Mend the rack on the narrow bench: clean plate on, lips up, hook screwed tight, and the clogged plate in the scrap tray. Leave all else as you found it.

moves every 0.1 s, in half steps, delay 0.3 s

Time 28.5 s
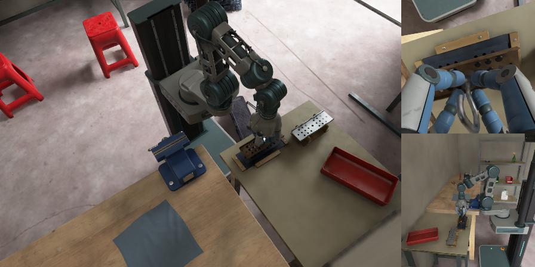C558 R538723377500600500574500433021t500480657i520500657m500520657r480500657e495626424

R501498502498612501500
R500500500500610500500
R499500498499610498500
R500500500500610500500
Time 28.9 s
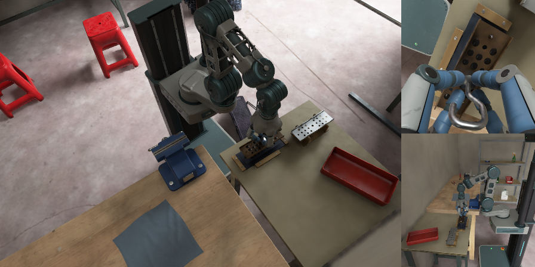C558 R538723377500600500503500400021t500480657i520500657m500520657r480500657e500626428

R501500502500612500500
R500500500500612500500t500504500i496500500m500495500r504500500
R500500500498610501500
R500500500498610501500i496500500m500495500r505500500
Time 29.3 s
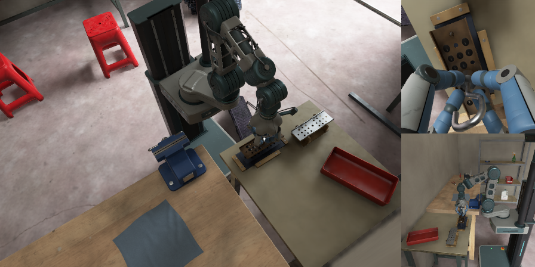C558 R538723377500600501430500429021t500480657i520500657m500520657r480500657e504625431

R500500500500610500500t500504500i496500500m500495500r505500500
R500500500500612500500i496500500m500495500r505500500
R500500500500612500500t500504500i496500500m500495500r505500500
R500500500500604500500t500504500i496500500m500495500r505500500
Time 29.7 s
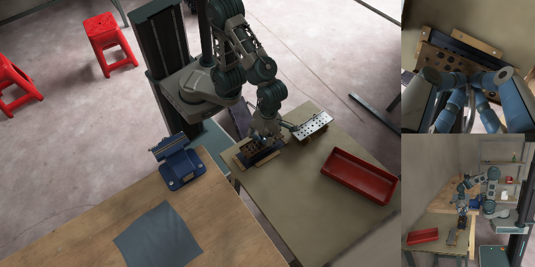C558 R538723377500600500400500501013t500484657i516500657m500516658r484500657e508625433

R500498500500566500500t500504500i496500500r505500500
Rt500501500i495500500m500499499r506500500
R500500500498504501500t500505497i492500495m500490494r509500495
Rt500516490i476500483m500473482r525500483
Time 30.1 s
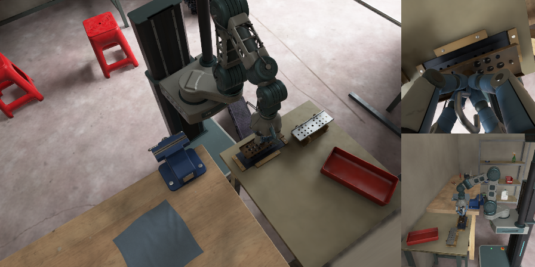C558 R538723377500600500428500569005t500488657i513500658m500512658r488500658e510625435

Rt500525482i463500469m500461469r538500468
R500500500500476500500t500527480i460500465m500459465r540500464
R499500498500432500500i460500466r539500465
R499500498500400500500t500526481r538500466
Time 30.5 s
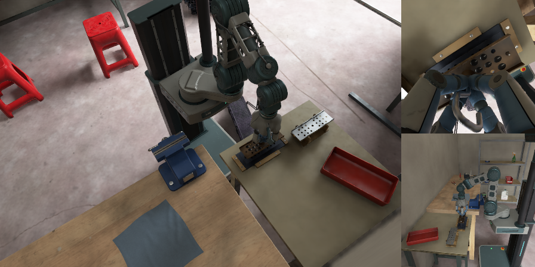C558 R538723377500600500431500573001t500489657i511500657m500510657r491500657e510625435

R501500497500388500500m500460466
R501500497499388498500
R501500497501388497500
R502500499501388497500
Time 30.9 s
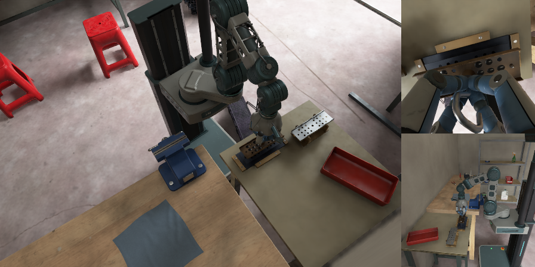C558 R538723377499600500405499530000t500490656i511500657m500509657r491500657e509625433

R502500499501388497500
R502500499501388497500
R502500499502386499500
R502500499502386499500
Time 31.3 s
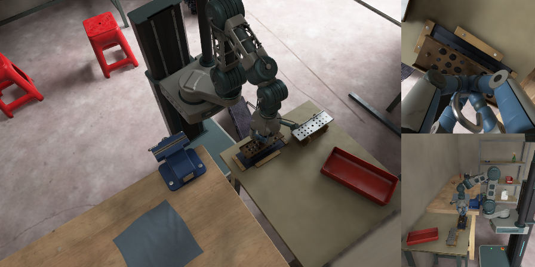C558 R538723377499600500412499452000t500490656i511500657m500509657r491500657e505625432

R502500499502388499500
R502500499502388499500
R503500501502388499500
R503500501502388499500
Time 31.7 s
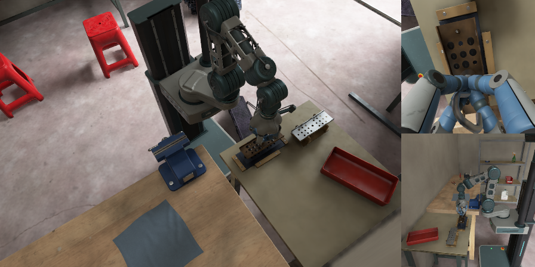C558 R538723377499600500475500403000t500490656i511500657m500509657r491500657e501626429

R503500501502386499500
R503500501503386501500
R503500501501388502500
R501500502501388502500
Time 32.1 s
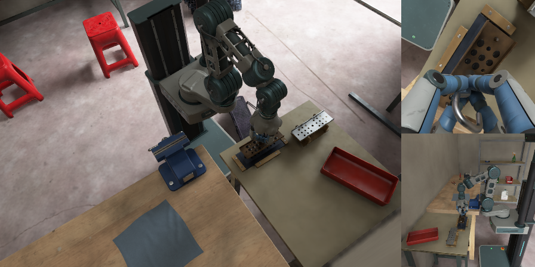C558 R538723376500600499552499415000t500490656i511500657m500509657r491500657e496626426

R501500502500388500500
R501500502501388502500
R501500502501388502500i460500465m501461467
R501500502501388502500
